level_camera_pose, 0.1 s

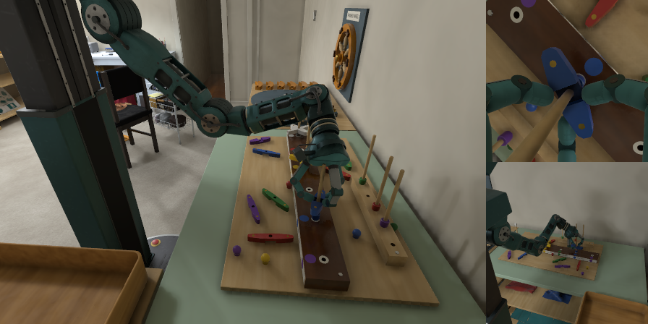R 174 391 470, -4 93 -36, -14 35 93, 30, tips 0 -23 135, 21 12 136, -20 12 136. Base. Camera 476, -1 51 86, 100 1 0
R543598367496593464486535593030t500500500i500500500m500500500 B500500500

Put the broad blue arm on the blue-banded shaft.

R544602367496593464486535593016t500501500i497497498m501500500
